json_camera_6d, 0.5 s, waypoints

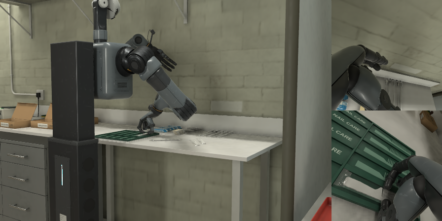R -107 129 2029, -1 100 5, -74 -4 67, 9, tips 17 28 108, 25 62 109, 6 45 63, -13 42 57. L 26 -282 2114, 71 54 -44, -35 -27 -90, 96, tips 17 13 122, 29 -106 123, 6 -107 125, -18 -107 121. Base. Camera 308, 0 -100 -8
{"right": {"position": [-0.107, 0.129, 2.029], "rotation": [-0.675, 0.026, -0.738, -0.738, -0.041, 0.674], "gripper": 0.009, "thumb": [0.017, 0.028, 0.108], "index": [0.025, 0.062, 0.109], "middle": [0.006, 0.045, 0.063], "ring": [-0.013, 0.042, 0.057]}, "left": {"position": [0.026, -0.282, 2.114], "rotation": [0.608, -0.794, 0.007, -0.348, -0.275, -0.897], "gripper": 0.096, "thumb": [0.017, 0.013, 0.122], "index": [0.029, -0.106, 0.123], "middle": [0.006, -0.107, 0.125], "ring": [-0.018, -0.107, 0.121]}, "base": [0.000, 0.000, 0.000]}

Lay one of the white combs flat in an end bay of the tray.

{"right": {"position": [-0.107, 0.135, 2.030], "rotation": [-0.675, 0.027, -0.738, -0.738, -0.042, 0.673], "gripper": 0.000, "thumb": [0.018, 0.032, 0.106], "index": [0.025, 0.058, 0.107], "middle": [0.006, 0.045, 0.063], "ring": [-0.013, 0.042, 0.057]}, "left": {"position": [0.027, -0.282, 2.113], "rotation": [0.608, -0.794, 0.007, -0.348, -0.274, -0.897], "gripper": 0.096, "thumb": [0.017, 0.013, 0.122], "index": [0.029, -0.106, 0.124], "middle": [0.006, -0.107, 0.125], "ring": [-0.018, -0.107, 0.121]}, "base": [0.000, 0.000, 0.001]}
